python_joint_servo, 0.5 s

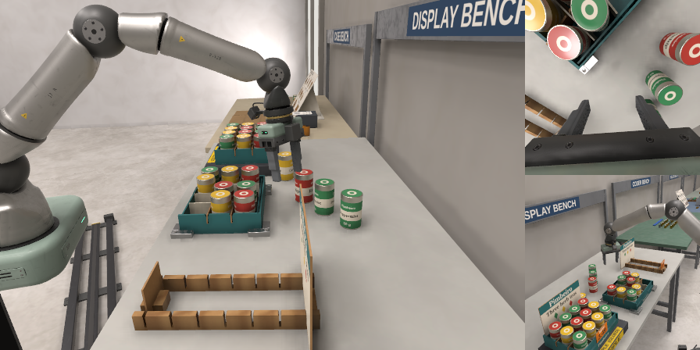R joints 5 40 0 73 -8 62 -127, 677 -78 148, 9 -12 -99, 81 58 0, 70. Torso joints 479. Base. Camera 467 -835 449, 18 91 -36, 98 -21 -5
arm.servo_j([0.081, 0.702, 0.000, 1.272, -0.134, 1.075, -2.214])
arm.gripper.move(0.070)
torso.move(0.479)
base.move(0.000, 0.000, 0.000)

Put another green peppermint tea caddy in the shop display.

arm.servo_j([0.080, 1.039, -0.010, 0.721, -0.238, 1.132, -2.335])
